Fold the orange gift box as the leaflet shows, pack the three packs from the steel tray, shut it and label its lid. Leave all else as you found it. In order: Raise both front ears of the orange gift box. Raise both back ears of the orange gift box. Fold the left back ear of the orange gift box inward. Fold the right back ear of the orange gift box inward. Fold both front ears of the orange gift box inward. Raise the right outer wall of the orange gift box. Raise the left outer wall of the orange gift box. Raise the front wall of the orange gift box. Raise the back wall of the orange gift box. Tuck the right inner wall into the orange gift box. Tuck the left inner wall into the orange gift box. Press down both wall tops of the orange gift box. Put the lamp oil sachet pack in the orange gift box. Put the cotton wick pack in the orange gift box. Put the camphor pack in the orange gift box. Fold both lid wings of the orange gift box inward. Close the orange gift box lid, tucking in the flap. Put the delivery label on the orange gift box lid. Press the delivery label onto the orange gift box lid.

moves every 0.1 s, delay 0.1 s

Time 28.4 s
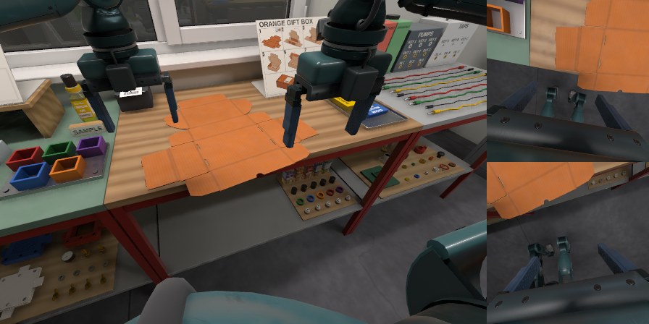C542 R530549322500600500596500528110e602507302 L449555341501600500596499528110e404510281

hold
B500499500
B501496502
B503492503
B504488505
B505485506
B506481507
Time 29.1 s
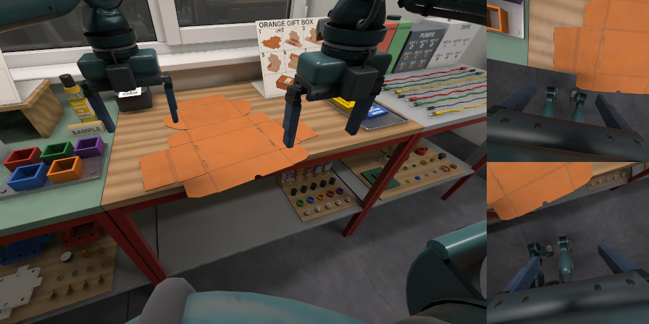C542 R530549322500600500596500528110e602507302 L449555341501600500596499528110e404510281

B507478509
B508475510
B509472511
B510469512
B511467513
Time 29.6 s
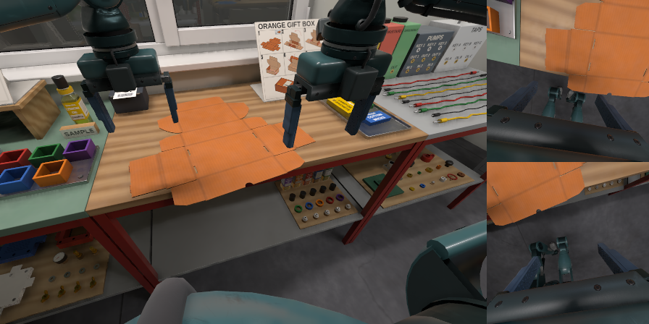C542 R530549322500600500596500528110e602507302 L449555341501600500596499528110e404510281

B511466514
B511464514
B512463515
B513462515
B512462515
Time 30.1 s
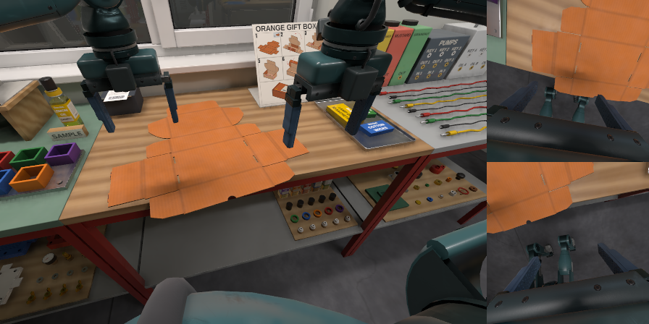C542 R530549322500600500596500528110e602507302 L449555341501600500596499528110e404510281

B512463515
B512463515
B512464514
B511466514
B511467513
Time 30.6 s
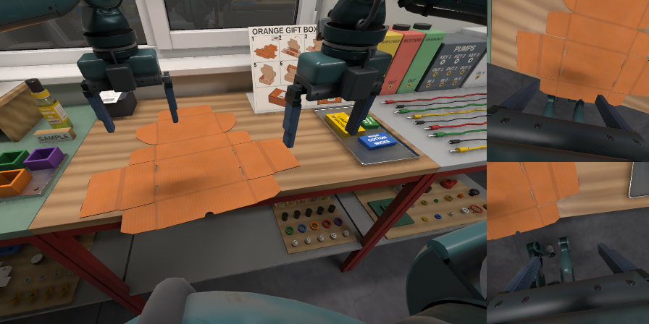C542 R530549322500600500596500528110e602507302 L449555341501600500596499528110e404510281

B510469512
B509472511
B508474510
B507477509
B506481508
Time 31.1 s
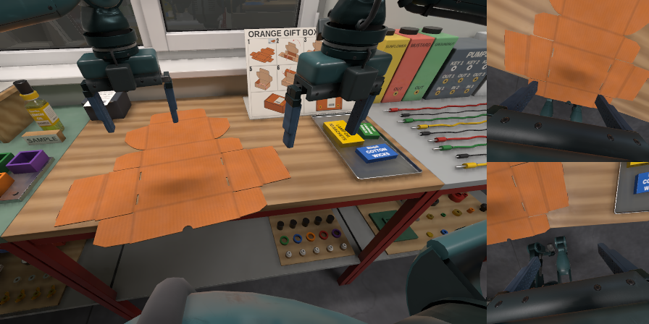C542 R530549322500600500596500528110e602507302 L449555341501600500596499528110e404510281

B505484507
B504488505
B503492503
B502495502
hold
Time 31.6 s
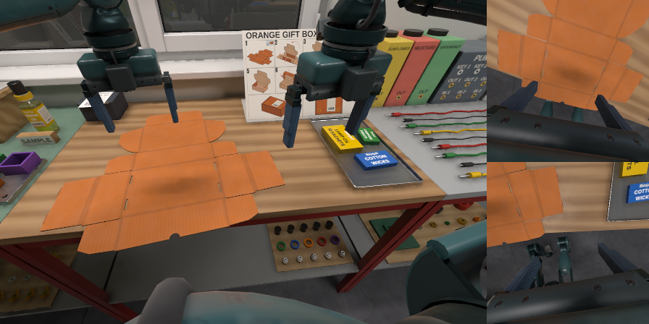C542 R530549322500600500596500528110e602507302 L449555341501600500596499528110e403510281

hold
hold
hold
hold
R487500492495505506460 L486506489500501500460
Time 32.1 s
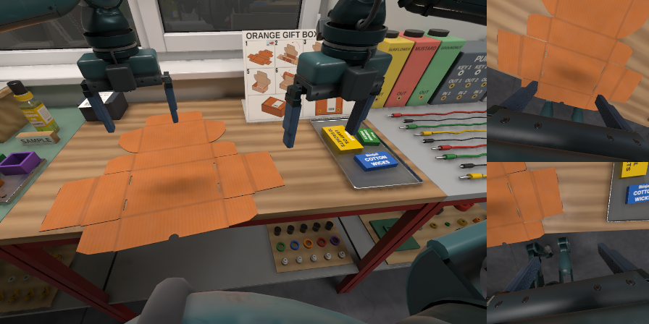C542 R530549322500600500596500528110e602507302 L449555341501600500596499528110e404510281

R473500484490511512460 L473512477500501500460
R460497476484517516460 L467514472500501500460
R454492472479522519460e496501504 L468514473500501500460
R452486472475525519460e497501504 L468514474499501500460
R452480474473526517460e497502504 L468514473499502501460
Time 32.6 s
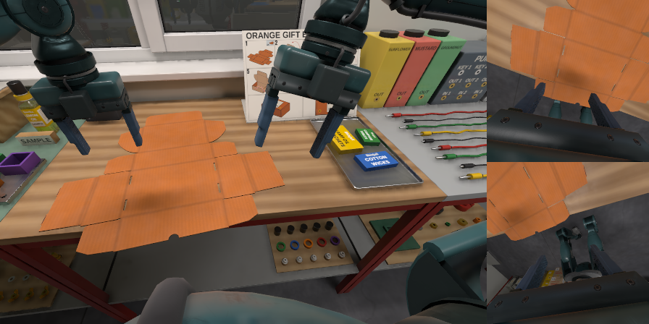C542 R512546310470593478595529495078e600508304 L434561328501600501597499526079e389513271

R454476477470527515460e497503504 L468515473499502501460e474507470
R457471482468527514460e497503504 L469514473500501500460
R459467488466527512460 L469513473500501500460
R461465494464527510460 L468514473499501500460
R464464501462528509463 L468514473499501500462
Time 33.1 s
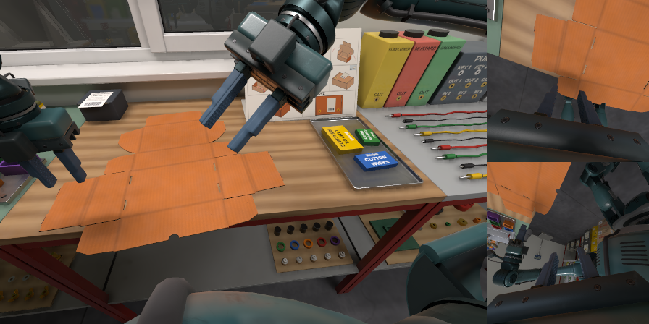C542 R486529300430556456564524427028e597509307 L415570312500600500597500523029e372520250

R468464507461527507500 L470513475
R472466513459526506500e497500502 L482508485500501501500
R474468520458525505500e497498502 L494503495
R478472527457524504500e495499503
R481477532456524503500
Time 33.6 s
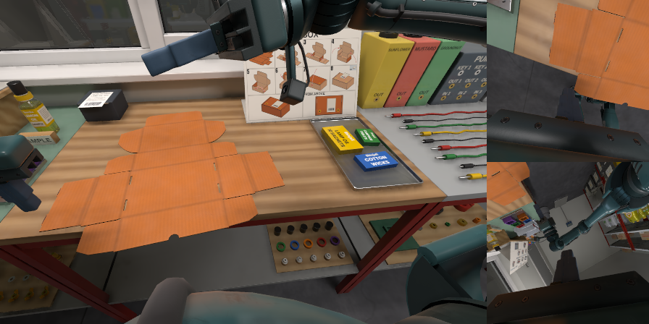C542 R471513307408520467526467409000e595509308 L407574305500600500598500522000e368523241

R485483535456524503500
R488489538455523503500
R492496541454523502500
R495503542455523502500
R499509542455523502500
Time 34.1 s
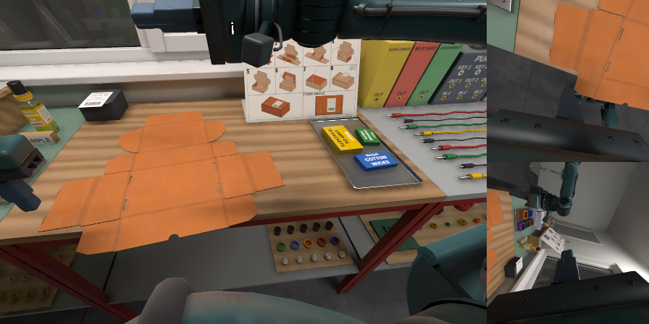C542 R465506328400501503498407463000e593508310 L407574305499600500598500522000e368523241

R502517541454523502500
R506524538455524502500
R509531535455525502500e495498502
R513537530456525501500e495499503
R516541525457525500500e495498503
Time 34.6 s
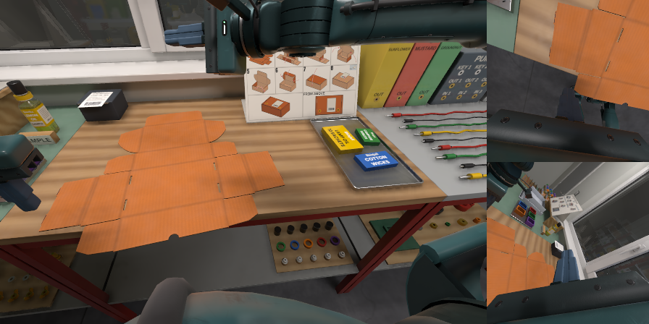C542 R467519349410517541505412548000e590506310 L407573305499600500598501522000e368523241

R519544518458526500500e494497502
R522548511459528499500e494497502
R524548503460528498500e494497502
R526549496461529496500e493497503
R530547489463530494500e493497502
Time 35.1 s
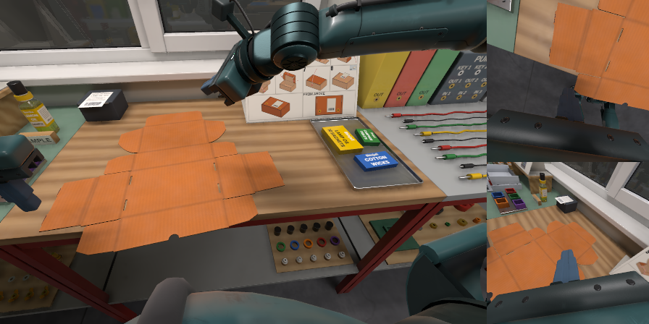C542 R479545356436558551542470586000e588505312 L407574305499600500598500522000e368523241

R532545482464530492500e493497502
R533541474466530490500e493496502
R535537469468530488500e493496502
R536530464470530486500e494495501
R535524461472529484500e492496502
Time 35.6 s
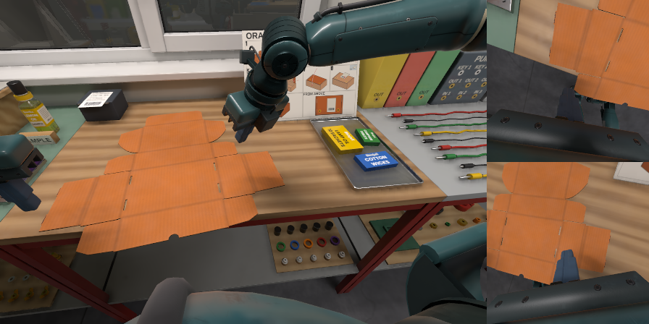C542 R498567343475593527584507554000e584503313 L407574305499600500598500522000e368523241

R529516466478523486500e493496501
R521508475484516489500
R512503485491509493500
R505501494496503496500
R501501498
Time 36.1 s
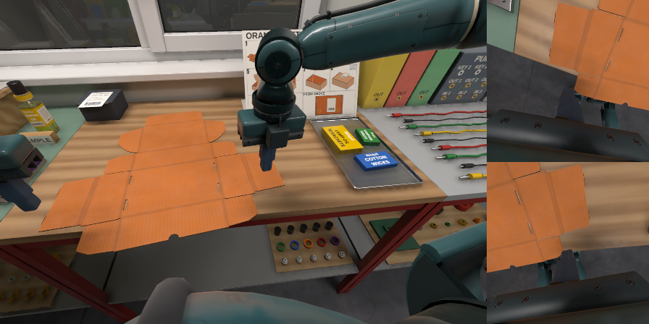C542 R510573329499600501597500523000e582502313 L407573305499600500598500522000e368523241

R500500500500500500500
R500500500
hold
R500504500 L500503500
R500521498 L502521499
R500540496 L503541497e498510499
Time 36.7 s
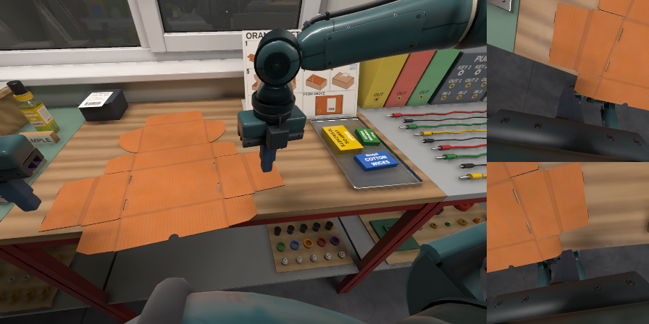C542 R510574328500600500597500522000e581502313 L407574305499600500598500522000e368523241

R499548495 L503550496
R500545494500500500500 L504547496
R500536495 L504537497
R500524497e499518507 L503524498
R500512499 L501512499
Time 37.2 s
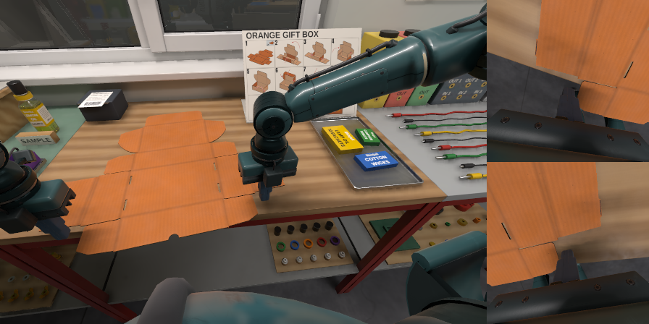C542 R510596326500600500598500522000e578511319 L409597303500600500598500522000e367531242

hold
hold
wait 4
L499500501
hold
L500500501
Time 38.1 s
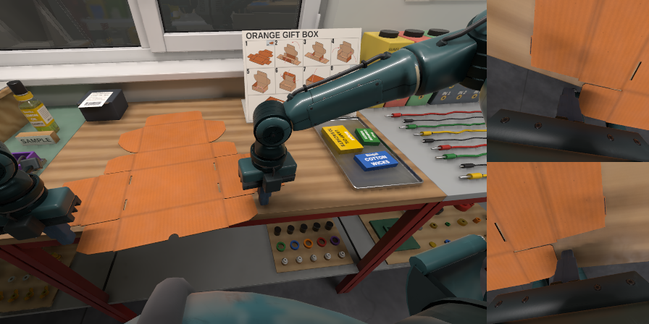C542 R509599326500600500598500522000e578514320 L409600303500600500598500522000e367532242

hold
hold
R495503499 L505501501
R491503498 L509501502
R489503497 L509501503
R489502497 L506500502
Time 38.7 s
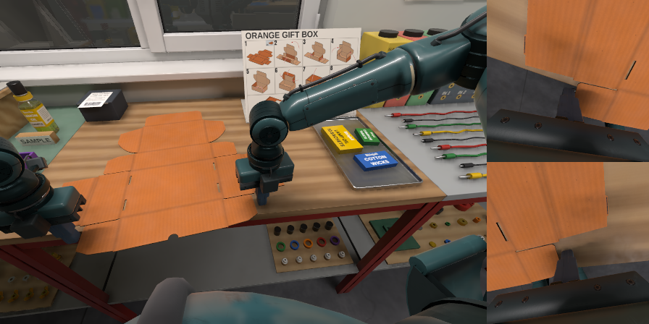C542 R508599326501600500598499522000e576513321 L411600304500600500598500522000e367532244

R492498498 L504497501
R495492499 L502492501
R494486499 L505487501
R493483499 L507484501
R491482499 L509484502
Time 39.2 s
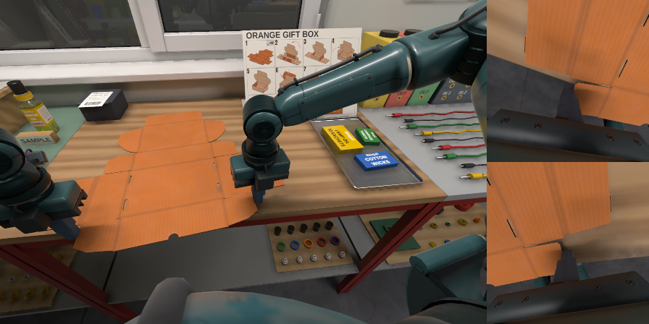C542 R506595325501600500598499522000e575512321 L413596304499600500597501522000e368531245

R489481498 L511483502
R486483498 L513484503e503491506
R488487498 L511488502e503490505
R503499502 L496499499
R518512505 L481510495
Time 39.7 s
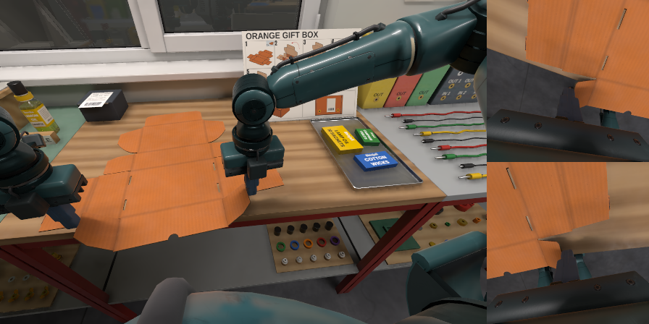C542 R502587324501600500597499522000e572508320 L416588305499600500598501522000e369526247

R517519504e514508498 L483517496500500499500
R506520501 L495519499
R495512499 L504513501
R490502498 L510503502
R489494497 L511494502
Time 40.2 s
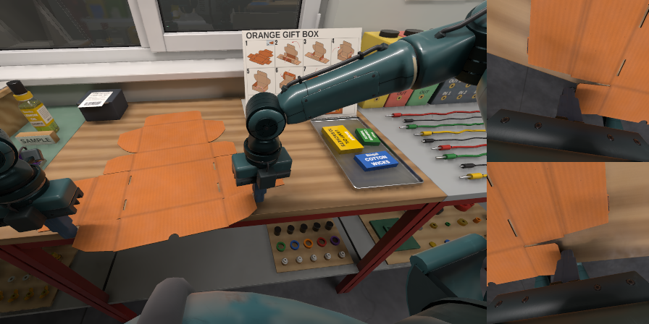C542 R506595325500600500597500522000e576512320 L412595304500600500598500522000e368530244

R488489497 L512489503
R482484496 L517485504
R476483495 L524484505
R469486494 L531487507
R462493493e469493504 L536494509
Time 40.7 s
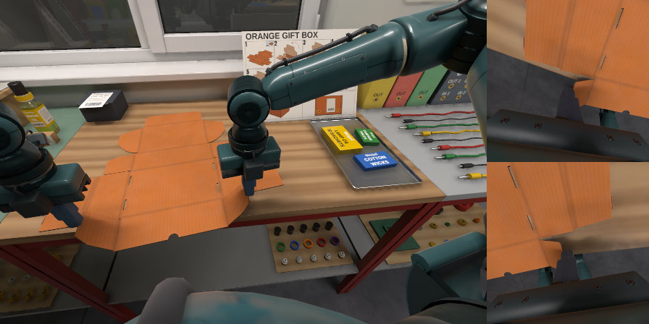C542 R499586324502600500597498522000e570509321 L419587306498600500597502522000e370527249

R465500493 L533499509
R469500493 L530500507e514495523
R473507493 L528507506e513498521
R476514495 L524514506e513503520
R481520496 L519520505e510507516
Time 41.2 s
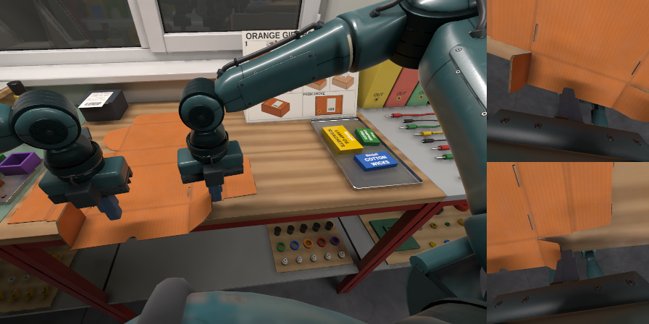C542 R482588319500600500597500522000e554507323 L437589309500600499598500522000e378524262

R486522496 L514522503
R492518498 L508518502
L503509501
R501484501 L499484500
R504462503 L495462500
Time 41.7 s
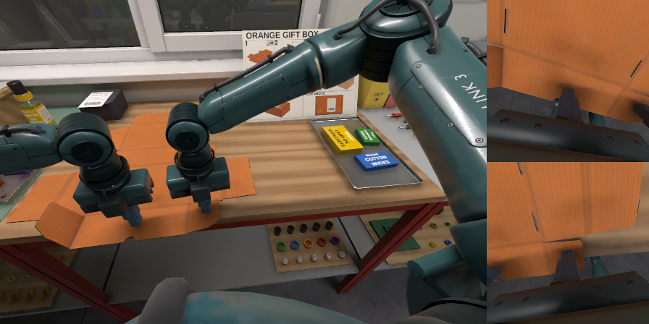C542 R477595318500600500598500522000e546512325 L442596310500600499598500522000e382528268

R508455510e518480493 L488455505
R512462520e520483493 L480461512
R516478532 L472477521
R519492541 L465492529
R520500545 L463500532e500500500
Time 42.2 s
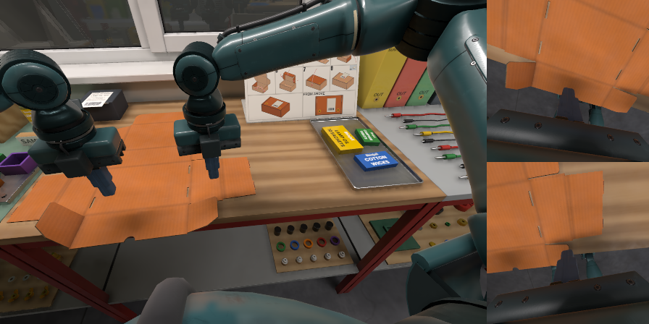C542 R483577329500600500597500522000e555505322 L431577318500600500598500522000e379521264

R521501547 L462501532
R521501546 L463500532500500500500
R520502546 L462502532
R519504546e501509503 L463503533
R517507545e496509504 L465506533
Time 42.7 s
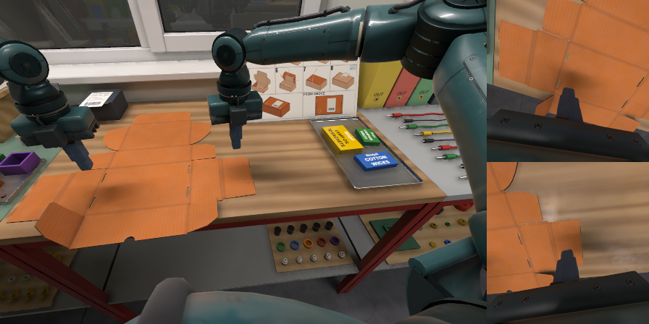C542 R494578355500600499597501522000e562511324 L410578336501600499598499522000e381523266

R512516543 L470516534
R506527537 L478528532
R502538527 L486538524
R500542516 L493542515
R499535507 L497536508
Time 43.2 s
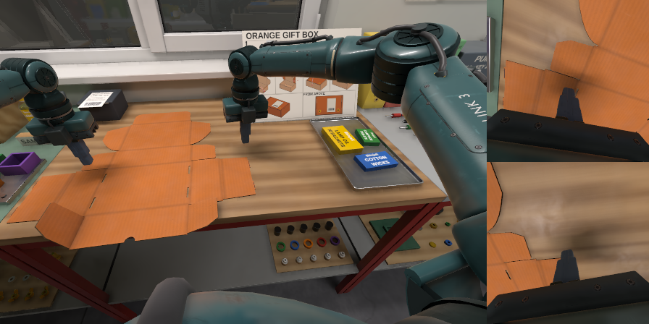C542 R499591374500600499597501522000e556521327 L398592351500600499598500522000e389531276

R499524502e494509502 L500525503
R499512499e498502500 L501512500e500502501
hold
hold
hold
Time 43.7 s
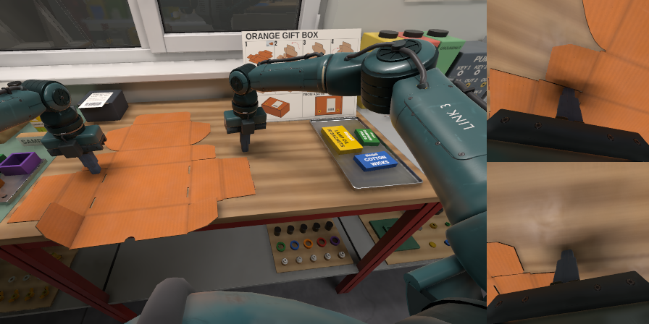C542 R498599376499600500598501522000e554526328 L397600353500600500598500522000e391535279

L489490503499502500500
L478478507499503500500
L475482510500504499500
L475496509500504499500
L474503509500504500500
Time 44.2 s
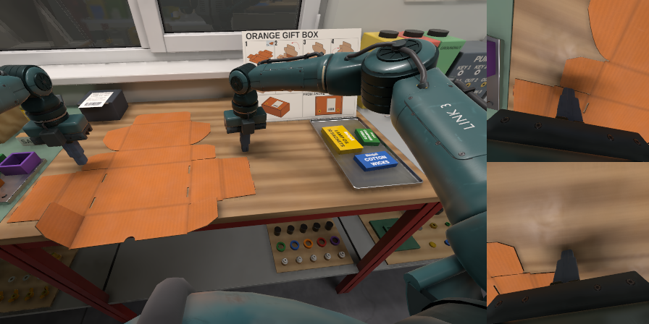C542 R498599376499600500598501522000e554526328 L389594356501600500599499517000e394534281

L477506508500504501500
L487517505
L496523503
R500506499500500499500 L504516503500500500500
L512505503
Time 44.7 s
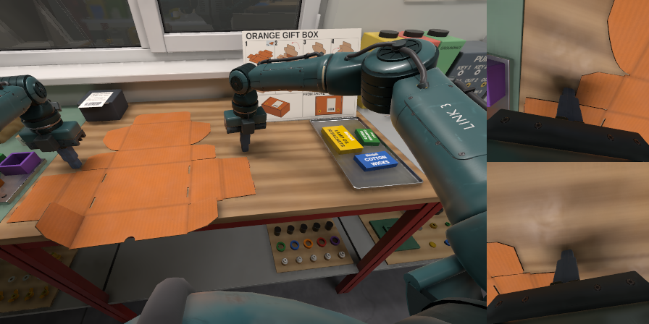C542 R498599376499600500598500522000e554526328 L381600358500600500599500513000e405540288

L522503502
L528503499500499500500
Re500502500 L531503497e484493490
L531503497
L527503498499499499500
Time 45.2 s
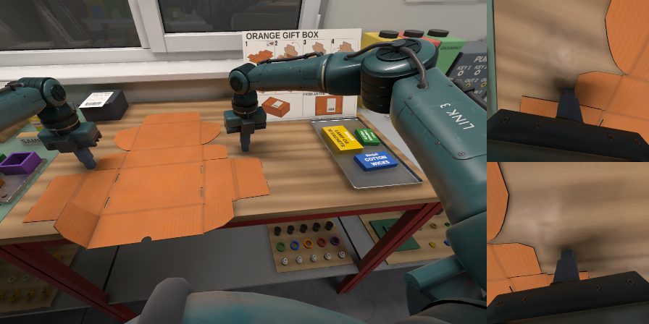C542 R499599376500600500598500522000e554526328 L393600358500600500599500514000e398537284

L519503499
L511503500
hold
hold
hold
hold
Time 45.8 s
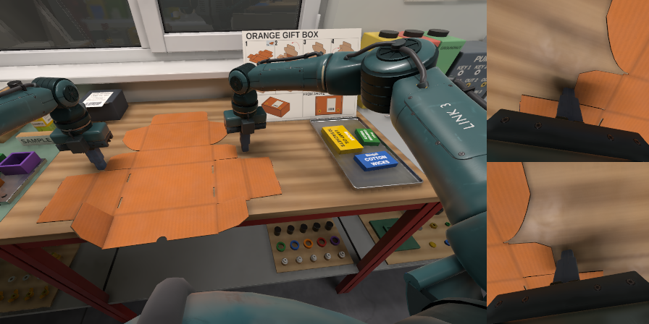C542 R499599376500600500598500522000e554526328 L399600357500600500599500515000e397536283

R496505488500505500500 L501503499500502500500
R492504479500509500500
R490504480499507500500 L503503499
R491503489 L505502500499501499500
R493499495 L505498500
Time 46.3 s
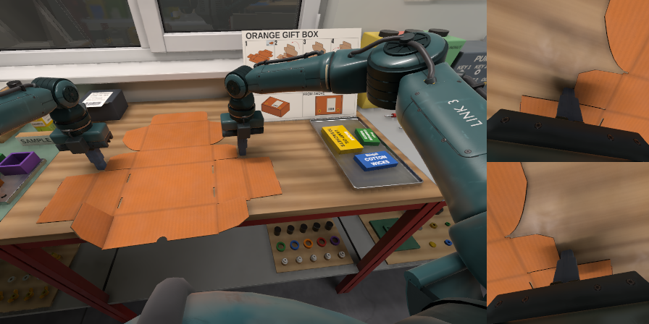C542 R496598370500600501599500513000e555524328 L399600357499600500599501514000e396536282

R495493497 L504493500
R495487498 L504486501
R493483498 L506482501
R491482498 L509482502
R489482498 L511483502
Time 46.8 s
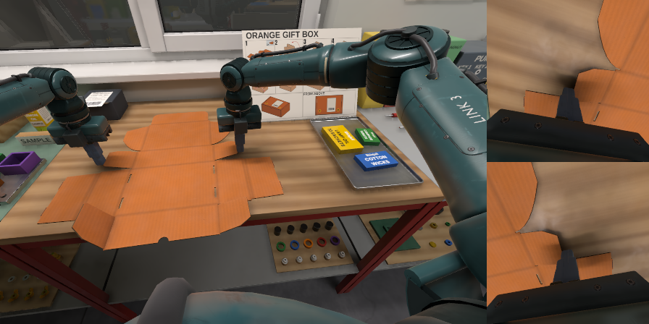C542 R495593369501600500599499513000e554522327 L401594357499600499599501513000e396534282

R487483498 L513483502
R488487498 L511487502
R504496500e505495499 L495496500
R517504502e515497499 L479505498
R496500500e498500500 L480505498
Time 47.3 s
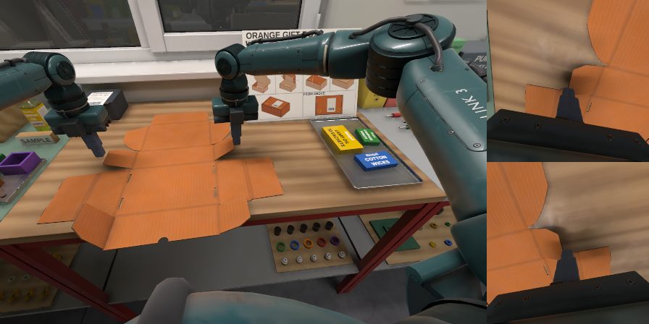C542 R494587369501600500599499513000e553519327 L402589357500600499599500513000e397531283

R463494495e469500500
R447495492e453503499
R446500492e451508496
R451510493e453513494
R458519494
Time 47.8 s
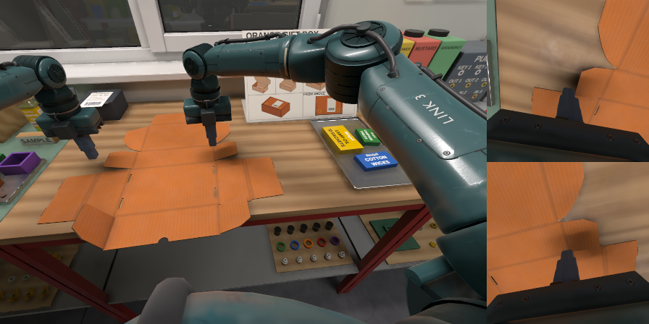C542 R473587366500600500599500513000e538521326 L398590357500600500599500513000e396532282

R475529497
R491533499
R500522500
L500500499
R501506500
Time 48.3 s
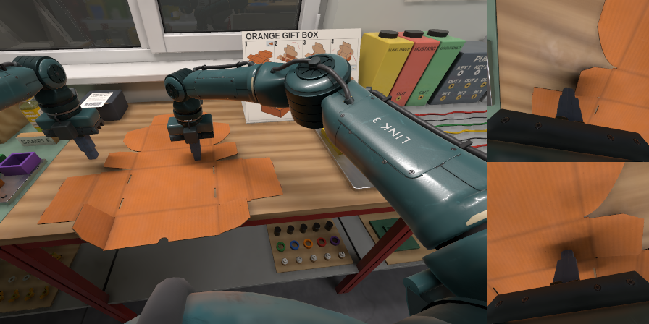C542 R464598365500600500599500513000e525530325 L398590357500600500599500513000e396532282

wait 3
L500501501
hold
hold
L500501501
hold
hold
L501517503
L502530505
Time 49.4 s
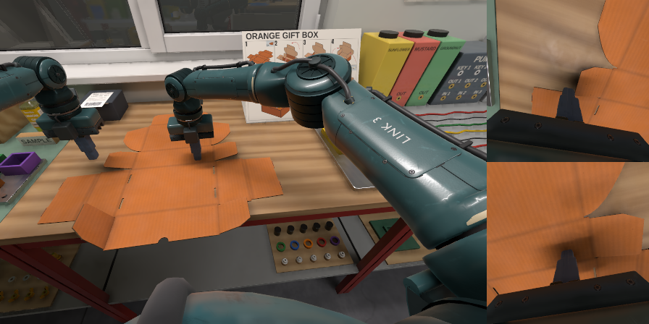C542 R464598365500600500599500513000e525530325 L398591357500600500599500513000e396532282

L506522504
L509506503
L508495502
L509489502
L511486502e502490500
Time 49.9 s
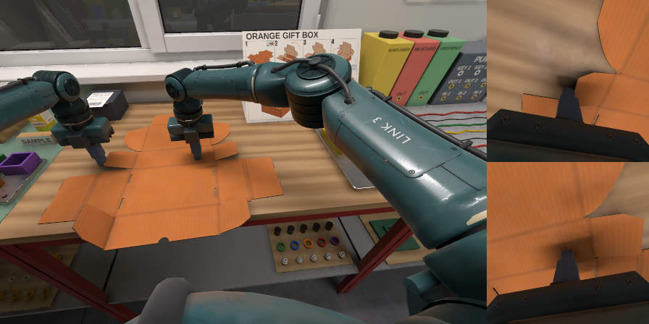C542 R464598365500600500599500513000e526530325 L401596358499600500599501513000e398536284

L514485502e503487501
L518486503e505490502
L522487504
L528492505
L532497505
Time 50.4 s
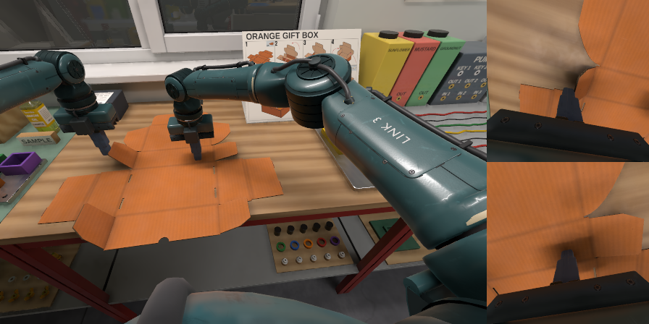C542 R464598366500600500599500513000e525530325 L409588359500600500599500513000e400530285

L531500505
L529502505
L527509504
L524516504
L519521503
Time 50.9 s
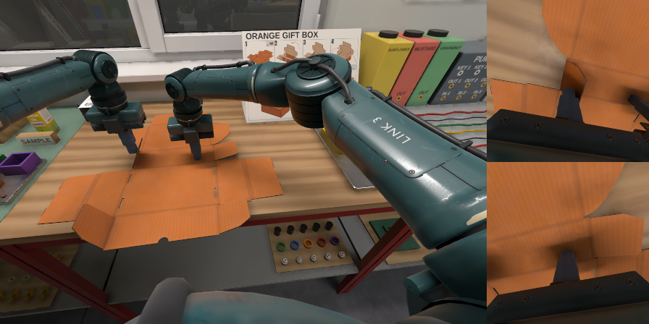C542 R464598365500600500599500513000e525530325 L425590361500600500599500513000e406531288

L514523503
L508519502
R501503500 L504510501
R502484501 L501485501e501489500
R507465502e509478500 L501463501e501478498
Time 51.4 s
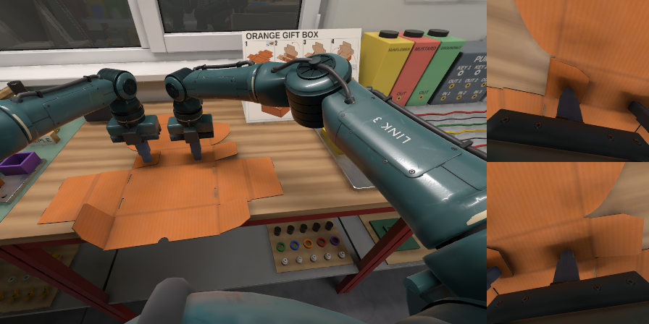C542 R464598365500600500599500513000e526530324 L431597362500600499599500513000e410536290

R524465504e524474504 L504460500
R540482505e540481507 L506476500
R550494507e548488507 L503509501
R551499507e548492504 L500535500
R548506507e543498502 L498543500
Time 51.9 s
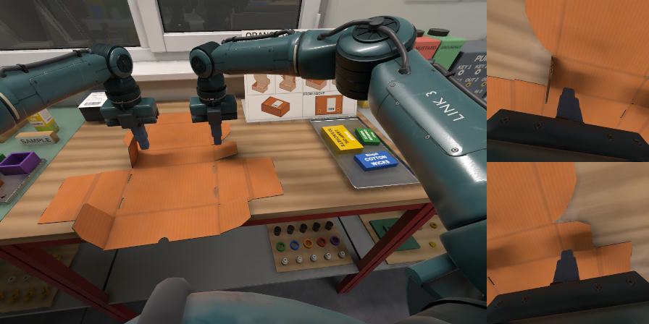C542 R482586368500600500599500513000e541519326 L432589362500600499599500513000e411529290

R542513505e535503501 L499536500
R526523503e520508501 L500522500
R507528501
R493489499 L499503500500500500510
L500501500500500500505
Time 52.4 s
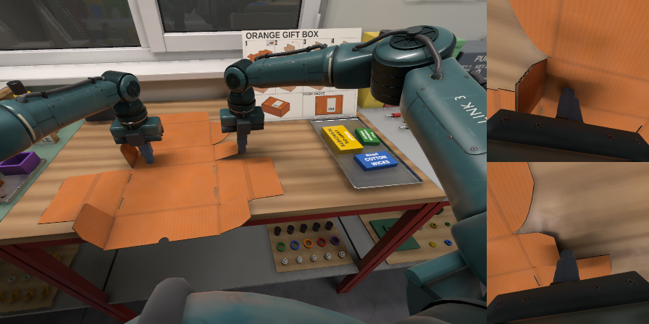C542 R496595369500600500599500513000e556522327 L432599362500600499599500513000e411536290

hold
hold
hold
hold
R505515501 L501503501
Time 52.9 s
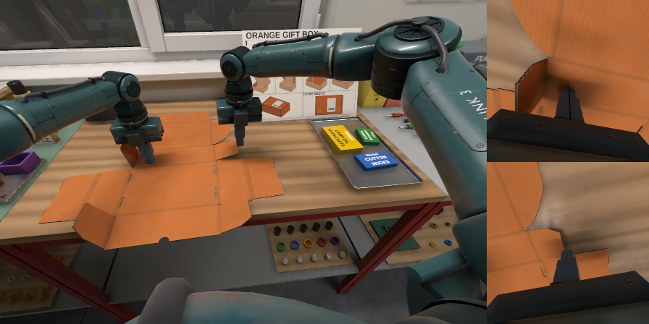C542 R495588369500600500599500513000e555520327 L432599362500600500599500513000e411536291

R508527502 L503505501
R502521502
R492506500
R490495499
R490489499e492492499
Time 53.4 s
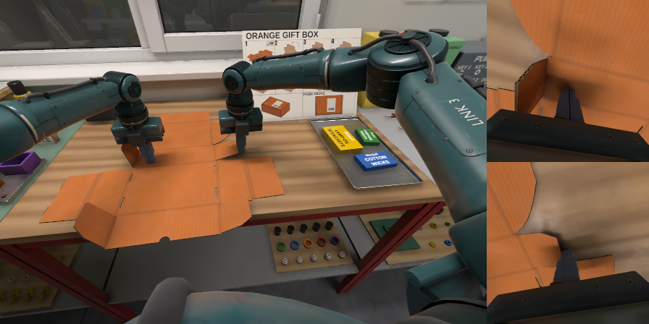C542 R495596370501600500599499513000e555524328 L432600362500600500599500513000e412536291

R488485499
R485485498
R482486498
R478489497
R473493497
